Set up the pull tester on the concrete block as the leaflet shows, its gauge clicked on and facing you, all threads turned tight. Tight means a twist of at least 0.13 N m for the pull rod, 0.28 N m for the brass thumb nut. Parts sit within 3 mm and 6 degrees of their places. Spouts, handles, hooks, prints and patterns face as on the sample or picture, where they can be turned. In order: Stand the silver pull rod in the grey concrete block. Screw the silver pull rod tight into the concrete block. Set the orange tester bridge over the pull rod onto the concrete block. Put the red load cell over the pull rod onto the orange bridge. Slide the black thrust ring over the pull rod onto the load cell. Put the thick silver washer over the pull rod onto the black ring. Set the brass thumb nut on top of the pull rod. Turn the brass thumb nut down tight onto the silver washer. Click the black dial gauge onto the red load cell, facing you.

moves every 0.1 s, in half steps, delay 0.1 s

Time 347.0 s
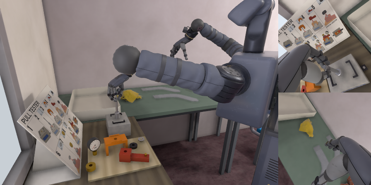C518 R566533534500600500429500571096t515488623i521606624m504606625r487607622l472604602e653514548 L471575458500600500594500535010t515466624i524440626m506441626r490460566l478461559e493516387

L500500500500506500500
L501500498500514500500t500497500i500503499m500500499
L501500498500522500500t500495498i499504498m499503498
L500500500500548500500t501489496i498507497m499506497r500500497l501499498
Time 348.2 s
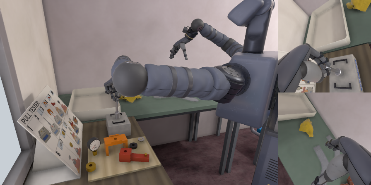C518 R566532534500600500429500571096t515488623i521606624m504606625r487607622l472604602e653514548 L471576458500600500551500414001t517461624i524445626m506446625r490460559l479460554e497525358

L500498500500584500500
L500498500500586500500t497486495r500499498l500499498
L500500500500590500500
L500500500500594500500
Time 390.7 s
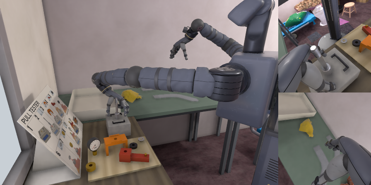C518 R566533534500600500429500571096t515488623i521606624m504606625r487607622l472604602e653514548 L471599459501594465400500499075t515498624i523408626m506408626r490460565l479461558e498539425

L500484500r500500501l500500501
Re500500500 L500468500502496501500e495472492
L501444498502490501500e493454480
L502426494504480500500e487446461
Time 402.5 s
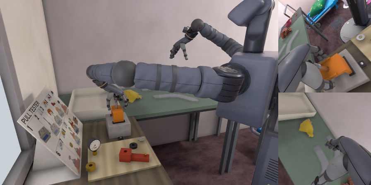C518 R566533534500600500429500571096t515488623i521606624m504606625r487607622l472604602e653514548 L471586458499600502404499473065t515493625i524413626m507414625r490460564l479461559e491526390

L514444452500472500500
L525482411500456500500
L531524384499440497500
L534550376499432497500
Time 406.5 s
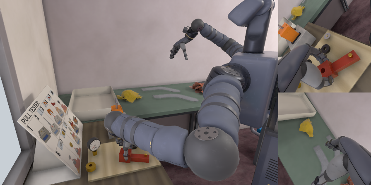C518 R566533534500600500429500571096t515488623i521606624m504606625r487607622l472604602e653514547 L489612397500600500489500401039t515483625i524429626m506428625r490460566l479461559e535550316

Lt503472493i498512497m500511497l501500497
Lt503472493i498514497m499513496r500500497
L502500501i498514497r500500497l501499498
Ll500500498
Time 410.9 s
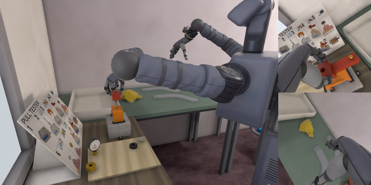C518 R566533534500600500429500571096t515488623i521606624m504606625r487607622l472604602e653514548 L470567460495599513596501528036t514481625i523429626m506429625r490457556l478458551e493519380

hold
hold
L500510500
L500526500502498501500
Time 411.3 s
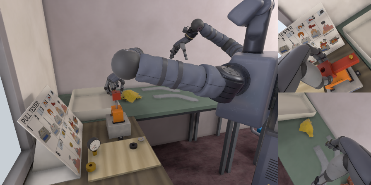C518 R566532534500600500429500571096t515488623i521606624m504606625r487607622l472604602e653514548 L470568460495599513596501527037t514481625i523429626m506429625r490457556l478458551e493519380

L503532499502496501500
L503530499
L503530499
L503530499
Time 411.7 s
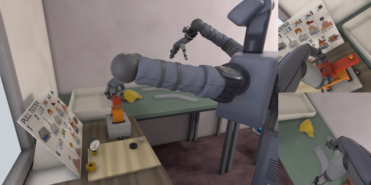C518 R566533534500600500429500571096t515488623i521606624m504606625r487607622l472604602e653514548 L470576460495599513596501529037t514481625i523429626m506429625r490457556l478458551e492522381

L501524498
L500516500
L502510501t504473492
L502506501
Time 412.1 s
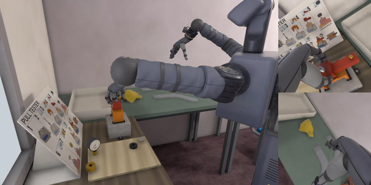C518 R566533534500600500429500571096t515488623i521606624m504606625r487607622l472604602e653514548 L470581460495599513596501529037t514481625i523429626m506429625r490457556l478458551e491524381

hold
L503498499
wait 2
L500500500t502479496i499511498m500510497
Lt501493499i500504499m500503499
Lt500501500i500499500m500499500
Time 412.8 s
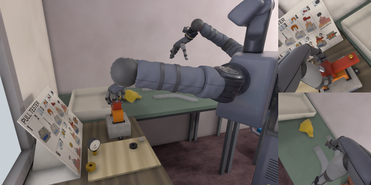C518 R566532534500600500429500571096t515488623i521606624m504606625r487607622l472604602e653514548 L470581460494599513596502529037t515481624i523429626m506429625r490457556l478458551e491525381

Lt500502500i500498500m500498500
Lt500503500i500496500m500497500
Lt500503500i500496500m500496500
Li500495500m500496500r500502504l500501504
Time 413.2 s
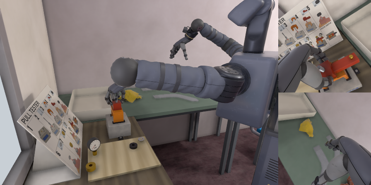C518 R566533534500600500429500571096t515488623i521606624m504606625r487607622l472604602e653514548 L470582460494599513596501529044t515485624i524425626m506426625r490457556l478458551e491525381

Lt501500500r500501504l500501503
Lr500502507l501502506
Ll500501503
L500496500t500499500r500500504l500500503
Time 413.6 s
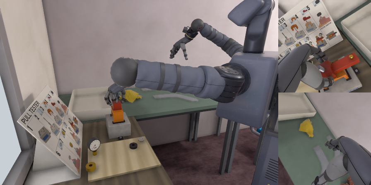C518 R566532534500600500429500571096t515488623i521606624m504606625r487607622l472604602e653514548 L470582460495599513596501529047t515485624i524422626m506423625r490459562l478460556e491525381

L500488500r500500502l500500502
L500480500i500501500r500500502
L501468498e504482501
L501462498r500500502l501500501
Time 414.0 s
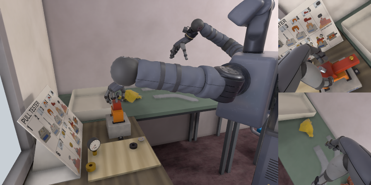C518 R566533534500600500429500571096t515488623i521606624m504606625r487607622l472604602e653514548 L470577460494599514596501529046t515484624i524423626m506423625r490459565l478460558e492523381

L502474501
L500490500
hold
L500500500
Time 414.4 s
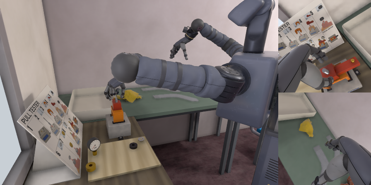C518 R566532534500600500429500571096t515488623i521606624m504606625r487607622l472604602e653514548 L470574460494599513596501529046t515484624i523423626m506423625r490459566l479460559e492521380

Li500499500
Lt500503501i500495501m500504498
Lt500511501i497486501m499520487
Lt500521500i495478499m499528471
Lt500524498i493478497m500528458
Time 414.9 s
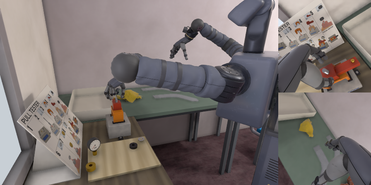C518 R566532534500600500429500571096t515488623i521606624m504606625r487607622l472604602e653514548 L470574460494599513596501529051t515490625i522414627m505435618r490459566l479460559e492521380

Li494485497m501514463
Lt500509498m501505478
Lt500503499
Lm500501497
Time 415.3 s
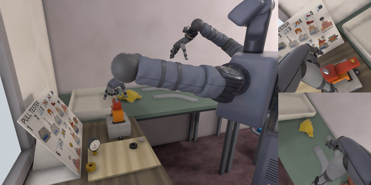C518 R566532534500600500429500571096t515488623i521606624m504606625r487607622l472604602e653514548 L470574460495599513596501529071t515511623i515395624m506456576r490459566l479460559e492521381

L501502496t500493501i500504501
L509512482498502499500t500485501i500511502m500500499
L520522465498504499500t500484499i500511501
L529534447496506499500t500488495i500513496
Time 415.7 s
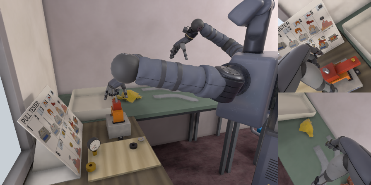C518 R566533534500600500429500571096t515488623i521606624m504606625r487607622l472604602e653514548 L471576458495599513596501528057t515502624i515402626m506457574r490459566l479460559e492523377

L536544434494510498500t500489487i500511491
L540548428494514498500t501489484i501513483
L540548428494514498500t500495491i501510486e517522432
L543550426493514497500t500495493i500504492e521520429
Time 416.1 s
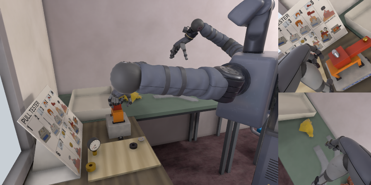C518 R566532534500600500429500571096t515488623i521606624m504606625r487607622l472604602e653514548 L479585444497599510598501520033t516486611i516419613m506456574r490459566l479460559e495528363

L543550426490516498500t499500499i499499500
L540552428490516498500t500495498i500503501m500500499r500500499
L539554431493514497500t500499499i500502499m501500500r500501500
L534560438494512498500t501496499i501505498m500500499r500500499
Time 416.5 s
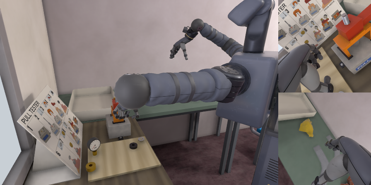C518 R566532534500600500429500571096t515488623i521606624m504606625r487607622l472604602e653514548 L488596428499600504600501509029t516483608i516423610m506456574r490459566l479460559e501534348

L531566447494512498500t500492499i501508497m500500497r500500497l500500498
L522564464496508499500t500501499i500499499m500500501r500500501l500501500
L512560479497504501500m500500501r500500501
L506552489498502499500t500505500l500500501
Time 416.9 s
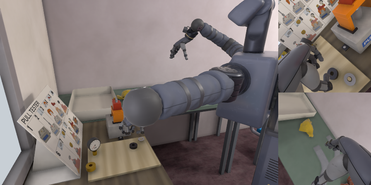C518 R566532534500600500429500571096t515488623i521606624m504606625r487607622l472604602e653514548 L494610418500600501600500502023t516479607i517427607m506456573r490460565l478461558e504539342

L501540496
L499522497500500500500
Ll501500501
L502500501
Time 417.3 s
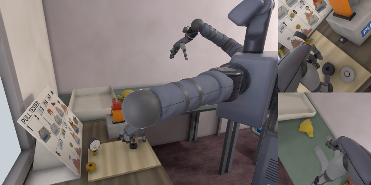C518 R566532534500600500429500571096t515488623i521606624m504606625r487607622l472604602e653514548 L494617417500600500600500501028t516483607i516423607m506456574r490460566l478461559e504540343

hold
hold
L500506500
L500512500
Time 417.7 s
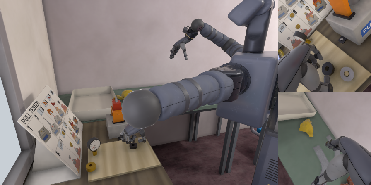C518 R566532534500600500429500571096t515488623i521606624m504606625r487607622l472604602e653514548 L494617417500600500600500501028t516483607i516423607m506456574r490460566l479461560e503540344

L500518500
L500520500
L500518500
L500512500
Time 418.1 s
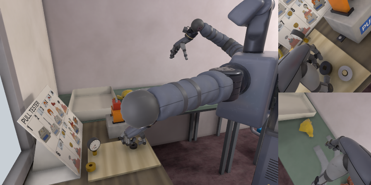C518 R566532534500600500429500571096t515488623i521606624m504606625r487607622l472604602e653514548 L494621417500600500600500501028t516483607i516423607m506456574r490460566l479461560e502541345

L500506500
hold
hold
Lt501495500i501504501
hold
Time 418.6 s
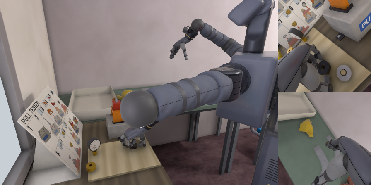C518 R566532534500600500429500571096t515488623i521606624m504606625r487607622l472604602e653514548 L494622417500600500600500501028t516483607i516423607m506456574r490460566l479461560e502541346

Li501505500
Lt500497500i500505500
Li500505500
Lt500502500i500501500
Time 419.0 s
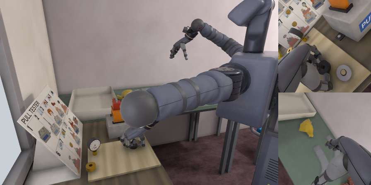C518 R566532534500600500429500571096t515488623i521606624m504606625r487607622l472604602e653514548 L494622417500600500600500501020t516478607i517429608m506456574r490460566l479461560e502541346

Lt500500499i500502499m500500499r500500499l500500499
Lt500497499i501503498m500500497r500500497l500500497
Ll501500497
Lt501495499i501505499m500500497r500500497
Lm500500497r500500497l501499497
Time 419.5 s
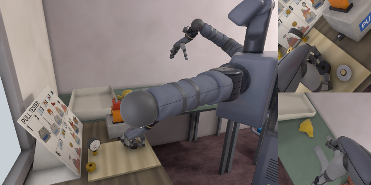C518 R566532534500600500429500571096t515488623i521606624m504606625r487607622l472604602e653514548 L494622417500600500600500501020t516478606i517430607m506456571r490460564l479461557e502541346

Li500505499m500500497
Lt500495499m500500497r500500497
L500496500i501505498m500500497r500500497l500500498
L499480504
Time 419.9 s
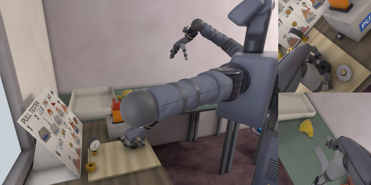C518 R566532534500600500429500571096t515488623i521606624m504606625r487607622l472604602e653514548 L494622417500600500600500501019t517478607i517430608m506456568r490460561l479460555e502541346

L495460507m500500497r500499497l500500498
L487438523
L477424538
L469418553m500499498r500499498l500499499
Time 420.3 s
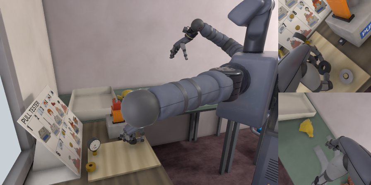C518 R566532534500600500429500571096t515488623i521606624m504606625r487607622l472604602e653514548 L492612420500600500600500501019t517478607i517430608m506456565r490459558l479460552e502538346

L466416562
L464416568
L464418568r499498499l500499499e475460559
L462420567e479458556
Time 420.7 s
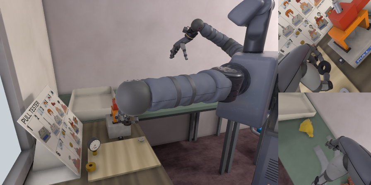C518 R566532534500600500429500571096t515488623i521606624m504606625r487607622l472604602e653514548 L485594434500600500600500501020t517477607i517430608m506455563r490458556l478459551e497532356

L462418567
L463420565
L463424563
L467438560
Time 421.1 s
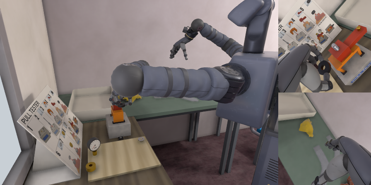C518 R566532534500600500429500571096t515488623i521606624m504606625r487607622l472604602e653514547 L477577448500600500600500501020t517477607i517430608m506455563r490457556l478458551e494525369

L471456555
L479490539
L488520521
L493526506
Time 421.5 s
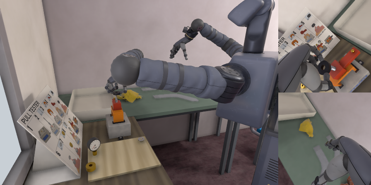C518 R566533534500600500429500571096t515488623i521606624m504606625r487607622l472604602e653514547 L471571458500600500600500501020t517477607i517430608m506455563r490457556l478458551e492523377

L497514501
L501504498
L503502499
hold
